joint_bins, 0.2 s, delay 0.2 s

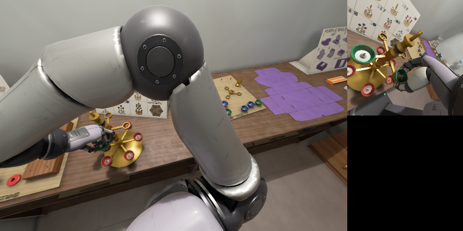R joints 147 -8 65 95 -47 -98 152, 350 81 213, 0 0 -100, 27 -96 0, 33, tips 13 15 104, 21 60 105, 5 61 106, -8 36 47. Torso joints 693. Base. Head -31 54. Camera 113 -38 557, 51 -30 -81, -51 -86 0

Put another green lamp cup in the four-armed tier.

128 128 128 128 128 128 128 59 128 128 128 128 128 128 128 128 128 128 128 128 128 128 128 128 128 128
